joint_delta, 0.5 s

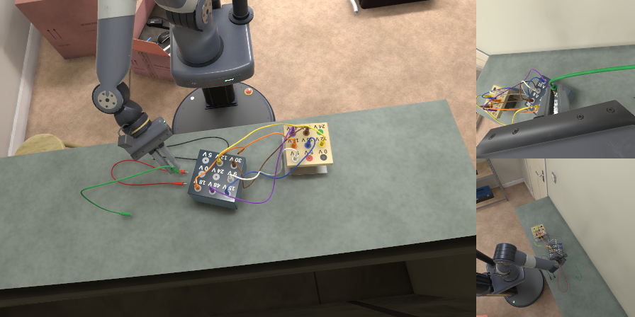R joints 27 28 104 65 45 -97, 525 -72 233, 58 43 -69, 45 -88 -17, 10. Torso joints 545. Base. Camera 809 127 968, -36 -4 -93, 9 99 -8

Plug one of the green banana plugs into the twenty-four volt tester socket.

R325521608756278276491
